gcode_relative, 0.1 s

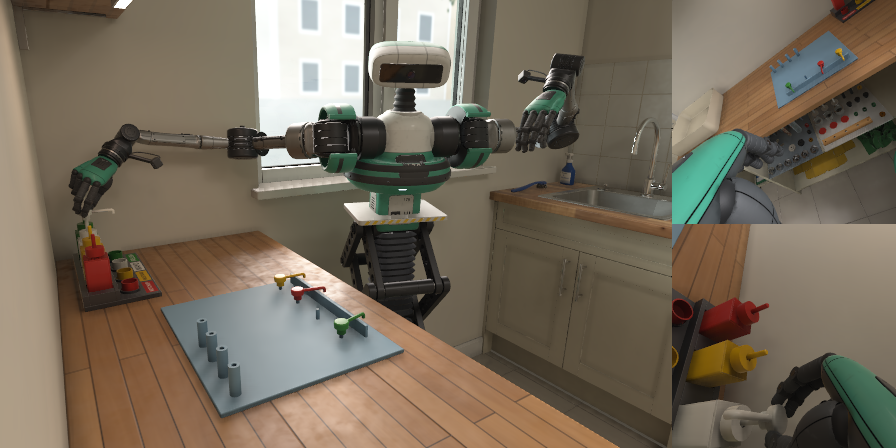R 89 -855 181, 3 -46 -89, 98 -15 11, 20, tips 15 29 124, 24 65 125, 6 63 125, -10 43 56, -22 42 51. L 299 236 337, 0 0 -100, -46 89 0, 96, tips 15 12 123, 21 -106 124, 4 -106 125, -13 -107 122, -28 -104 102. Base. Camera 1295 -510 438, -94 23 -26, 24 97 0

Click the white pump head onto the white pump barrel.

T1 G91 G1 X0.0 Y0.0 Z0.0 A0.0 B0.0 C0.0 S5.3
